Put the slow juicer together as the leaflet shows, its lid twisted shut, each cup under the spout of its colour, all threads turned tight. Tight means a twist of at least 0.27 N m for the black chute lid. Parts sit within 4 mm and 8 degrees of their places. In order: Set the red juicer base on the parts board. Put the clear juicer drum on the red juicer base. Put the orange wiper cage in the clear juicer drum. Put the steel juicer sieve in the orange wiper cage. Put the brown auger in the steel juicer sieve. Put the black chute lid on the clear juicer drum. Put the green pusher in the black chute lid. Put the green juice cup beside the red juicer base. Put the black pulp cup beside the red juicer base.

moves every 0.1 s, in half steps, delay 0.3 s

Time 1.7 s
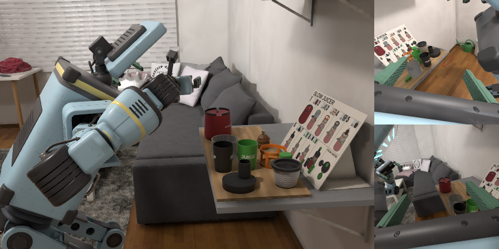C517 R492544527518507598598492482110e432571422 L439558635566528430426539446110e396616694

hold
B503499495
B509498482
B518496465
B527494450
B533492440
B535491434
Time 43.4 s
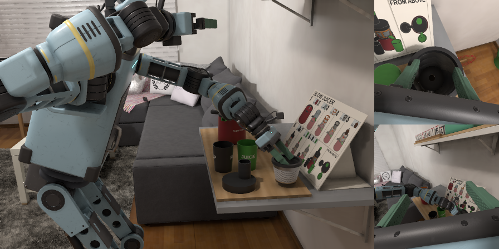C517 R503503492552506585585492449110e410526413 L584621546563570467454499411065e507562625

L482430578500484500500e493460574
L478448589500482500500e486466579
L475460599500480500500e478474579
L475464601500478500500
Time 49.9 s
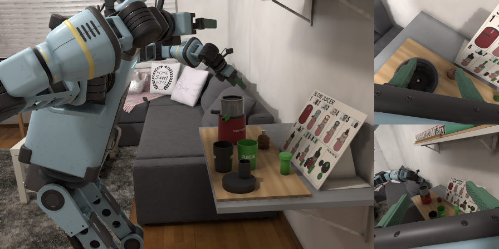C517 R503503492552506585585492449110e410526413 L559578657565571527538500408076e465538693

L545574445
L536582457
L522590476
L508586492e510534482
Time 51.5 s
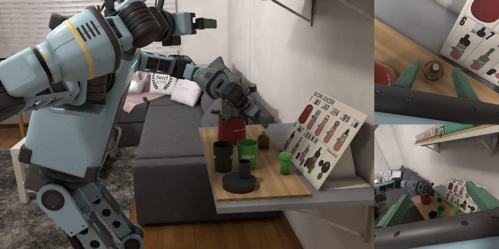C517 R503503492552506585585492449110e410526413 L579618637563573527539500408056e489556671

hold
hold
L500502500
hold
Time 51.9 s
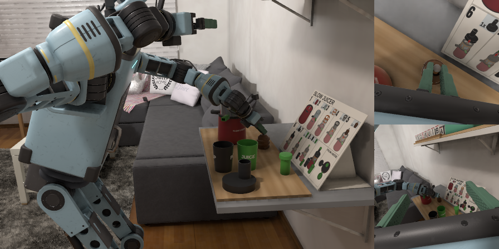C517 R503503492552506585585492449110e410526413 L581626638563573526539500408014e490560669

L500498500
L500476500e503482507
L500446500e501468513
L502416500e498460516
L500400500e496456518
L500396500e498454516
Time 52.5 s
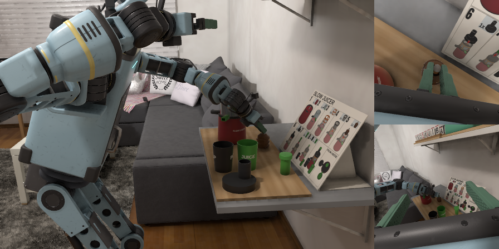C517 R503503492552507585585492449110e410526413 L581623638562574526539500408014e490559670

L500394500e499452514
L497394503e494454515
L492396508e490456516
L477402519e480458524
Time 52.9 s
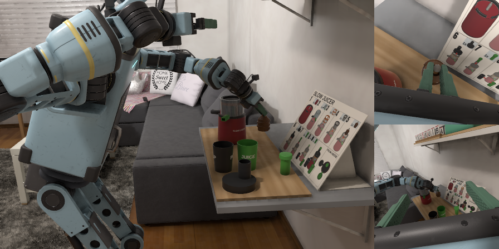C517 R503503492552506585585492449110e410526413 L581602638562574526539500408014e489549673

L464410533500498500500e465462537
L449424546e453468545
L438438556500496500500
L432450562
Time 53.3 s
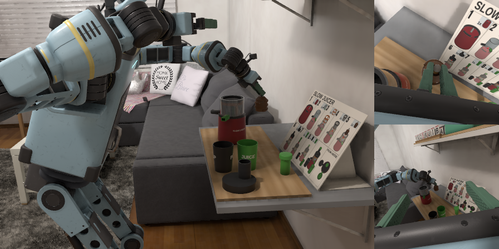C517 R503503492552506585585492449110e410526413 L577580641562574526539500408014e487540678

L428460564500498500500
L426476565500496500500
L428492562
L446524549
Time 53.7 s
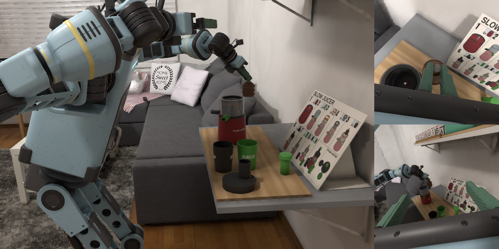C517 R503503492552506585585492449110e410526413 L564567653562574527541500409014e475534688

L464550533500498500500
L482568516
L495568505
L500560500
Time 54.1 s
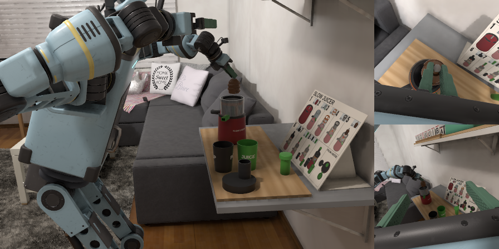C517 R503503492552506585585492449110e410526413 L550569665562573528542499409014e458535697

L500546500e502504498
L498524500
L500506500
hold
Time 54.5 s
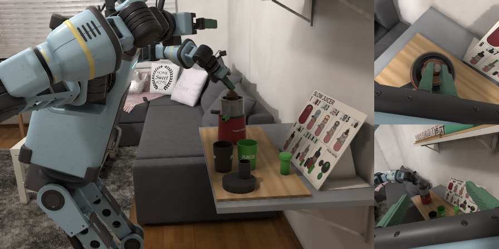C517 R503503492552506585585492449110e410526413 L549582666561573529543500410014e455539698

hold
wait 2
L500504498
L502510498
L502516500
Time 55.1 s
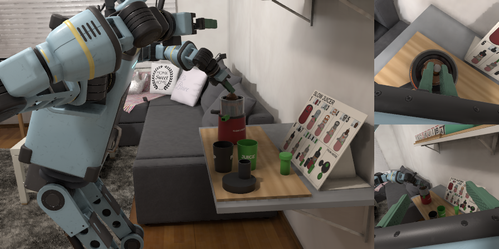C517 R503503492552506585585492449110e410526413 L549584666562573529543500410014e455538698

L502520500
L500522500
L500520500
L500512500
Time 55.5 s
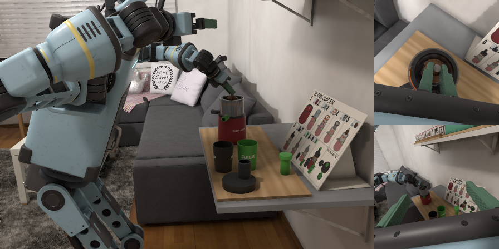C517 R503503492552506585585492449110e410526413 L550587666562573529543499410014e455539698

hold
hold
hold
L500508500
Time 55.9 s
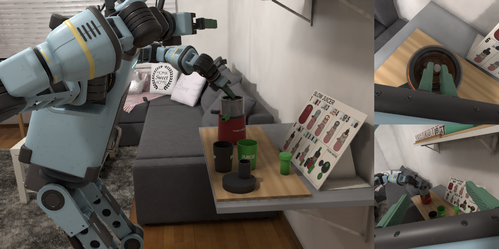C517 R503503492552506585585492449110e410526413 L550591666561573529543500410014e456540697

L500516500
L500514500
hold
hold
L500504500500500502522
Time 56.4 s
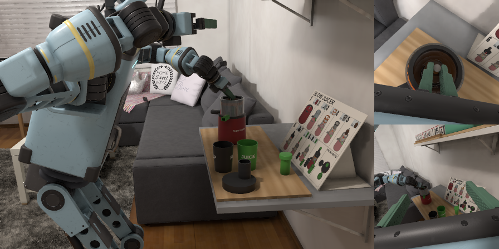C517 R503503492552506585585492449110e410526413 L550592666562573529543499410014e456541697

L502502500
hold
hold
hold
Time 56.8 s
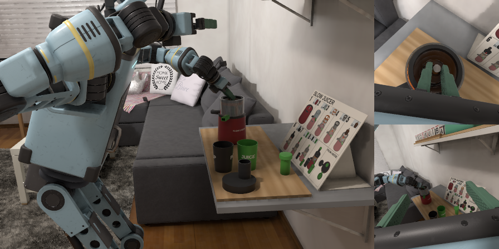C517 R503503492552506585585492449110e410526413 L550593666562573529543500410025e456541697

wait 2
L498472500
L498446491
L497444458500504500500
L494462421500508500530
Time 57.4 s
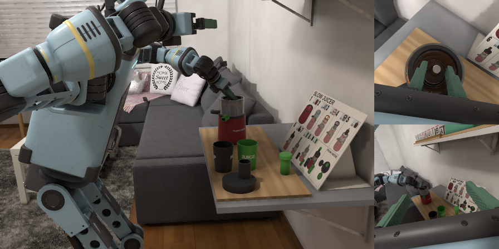C517 R503503492552506585585492449110e410526413 L550593666561574529543500410036e456541697

L492486400500510500500e552496477
L492510393500510502500e562502471
L492524393500510502500e568510464
L491532395500510502500e569518458
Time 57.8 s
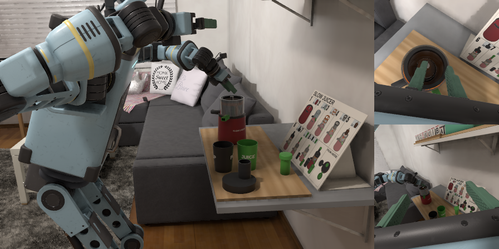C517 R503503492552506585585492449110e410526413 L549582657562573527540500408038e459539696

L492532393500510500500e570520453
L492534393500510500500e570522446
L489536395500510502500
L490536393500512502500
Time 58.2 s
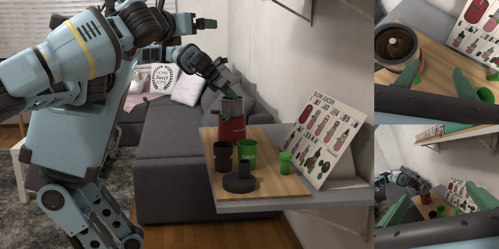C517 R503503492552507585585492449110e410526413 L547586634563574522533500406066e473541689

L491536395500512500500
L491536395500510500500e559526423
L491536395500510502500e554524418
L491534395500510502500e546526416
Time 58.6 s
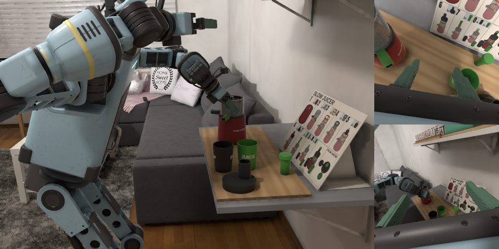C517 R503503492552506585585492449110e410526413 L545594611564575517526500403066e488546676

L491534395500510502500e540530415
L491536395500512500500e535530411
L491536395500512500500e529530410
L491534395500510500500e521526410
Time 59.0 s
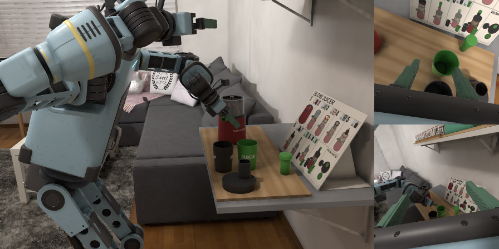C517 R503503492552507585585492449110e410526413 L543601589565575512518500402066e499552659

L490534399500510502500e514524413
L490530408498510502500e508522422
L492524428498508500500
L495516452500506500500
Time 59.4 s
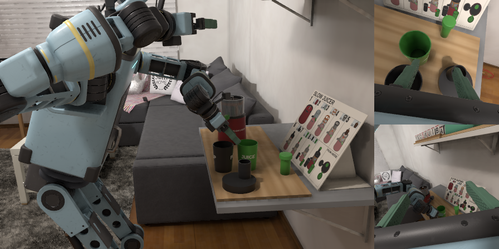C517 R503503492552507585585492449110e410526413 L541609566565575508511501401066e505559638

L498508475
hold
L500500500
L500500500
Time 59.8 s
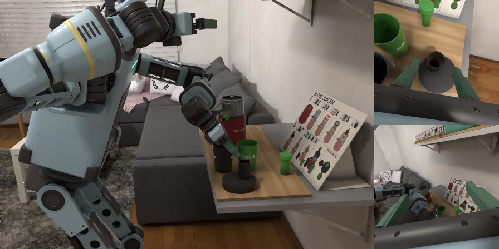C517 R503503492552506585585492449110e410526413 L539615550565576504505500400066e506563625

L504504501
L523520507
L540538513
L542548514498500500500
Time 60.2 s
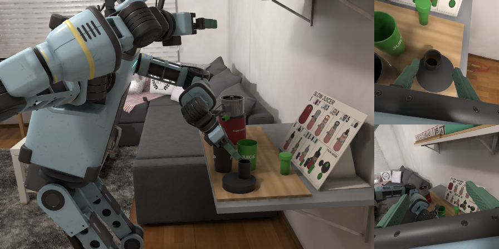C517 R503503492552506585585492449110e410526413 L539615549565576503504500400066e506563624

L535552510
L523550505
L512544501500500500460
L504528501500500500460
